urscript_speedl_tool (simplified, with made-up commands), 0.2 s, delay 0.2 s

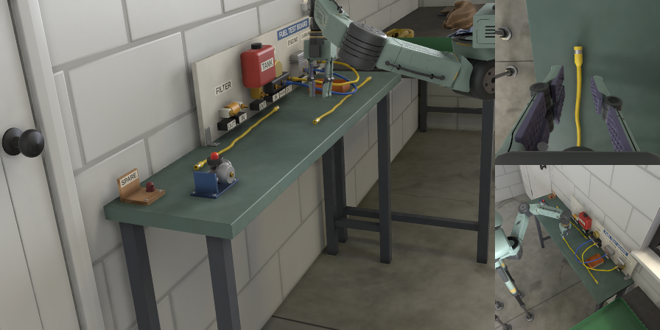R 170 471 1831, -8 99 -15, -88 0 48, 33. Base. Camera 1361, -3 35 94, 100 9 0

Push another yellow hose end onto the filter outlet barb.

speedl(in_tool([0.014, 0.006, 0.102, 0.01, 0.00, -0.06]), a=5)
rq_move(186)
set_base([0.000, 0.000, 0.00])
